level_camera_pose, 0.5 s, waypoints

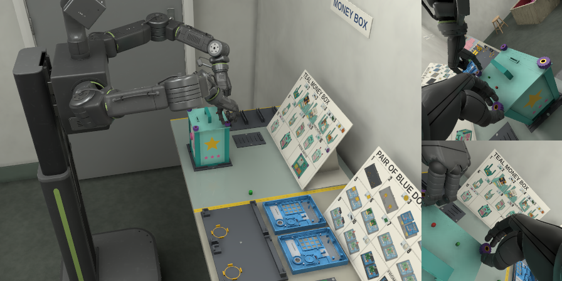R 47 896 1394, 0 100 0, 98 0 21, 19, tips 11 22 105, 20 54 105, 5 53 106, -8 33 50, -18 33 45. L 16 896 1529, 0 100 0, -11 0 99, 17, tips 15 -24 105, 20 -54 105, 4 -55 105, -8 -33 50, -18 -33 45. Base. Camera 1092, -1 58 82, 100 2 0
R512724598500600500598500521019t500500500i500500500m500500500r500500500l500500500 L504724632500600500489500599017t500500500i500500500m500500500r500500500l500500500 B500500500

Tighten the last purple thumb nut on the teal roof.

R511723598500600500538501593028t501497500i500505500m500507500r500500502l500500503 L504722632500600501413500549028t498506499i500496500m501495500r500500503l500500503
